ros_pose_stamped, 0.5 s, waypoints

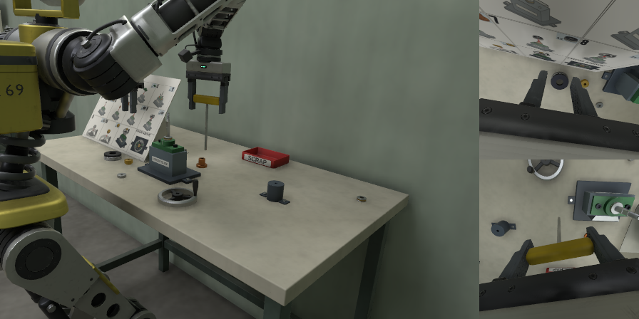R 393 -117 222, -1 -1 -100, -27 96 -1, 83. L 390 260 158, 0 0 -100, 0 -100 0, 38. Base. Camera -297 -838 388, 72 62 -30, 66 -74 6
right_pose: {position: {x: 0.3929, y: -0.1169, z: 0.2223}, orientation: {x: 0.135, y: -0.991, z: 0.003, w: 0.005}}
right_gripper: {position: 0.0833}
left_pose: {position: {x: 0.3902, y: 0.2598, z: 0.1583}, orientation: {x: -1.000, y: -0.002, z: -0.001, w: 0.001}}
left_gripper: {position: 0.0377}
base: {forward: 0.0000, left: 0.0000, turn_left: 0.000}

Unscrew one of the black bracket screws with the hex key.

right_pose: {position: {x: 0.3672, y: -0.0379, z: 0.2325}, orientation: {x: -0.407, y: -0.914, z: 0.001, w: 0.003}}
right_gripper: {position: 0.0731}
left_pose: {position: {x: 0.3901, y: 0.2597, z: 0.1585}, orientation: {x: -1.000, y: -0.002, z: -0.001, w: 0.000}}
